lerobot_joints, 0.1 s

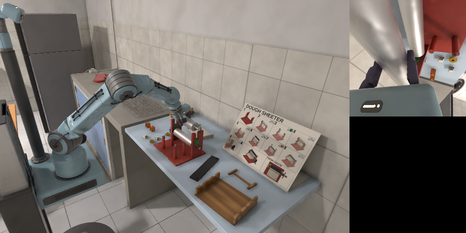R joints 51 44 59 100 -70 46 -69, 635 -120 175, 41 0 -91, -91 0 -41, 49. Torso joints 516. Base. Camera -29 -1004 752, 51 74 -44, 82 -57 1
{"j1.pos": 51.1, "j2.pos": 44.4, "j3.pos": 58.8, "j4.pos": 100.2, "j5.pos": -69.8, "j6.pos": 46.2, "j7.pos": -69.3, "grip.pos": 68, "t1.pos": 515.5, "forward.pos": 0.0, "left.pos": 0.0, "turn_left.pos": 0.0}

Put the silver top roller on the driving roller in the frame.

{"j1.pos": 50.9, "j2.pos": 44.6, "j3.pos": 58.0, "j4.pos": 101.1, "j5.pos": -70.5, "j6.pos": 44.6, "j7.pos": -67.7, "grip.pos": 54, "t1.pos": 515.7, "forward.pos": -0.1, "left.pos": 0.0, "turn_left.pos": 0.0}
